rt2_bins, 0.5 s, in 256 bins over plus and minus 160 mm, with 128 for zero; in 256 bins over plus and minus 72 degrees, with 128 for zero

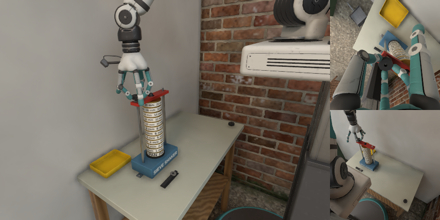R 494 308 351, 0 0 -100, -31 -95 0, 36, tips 0 -24 146, 94 -30 144, 15 22 147, -16 21 146, -89 -29 145. Base. Camera 20 763 543, 56 -74 -37, -81 -59 -4

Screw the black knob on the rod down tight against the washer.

0 128 128 128 128 128 229 191 128 126 128 136 125 122 128 129 128 127 129 128 118 124 122 128 128 128
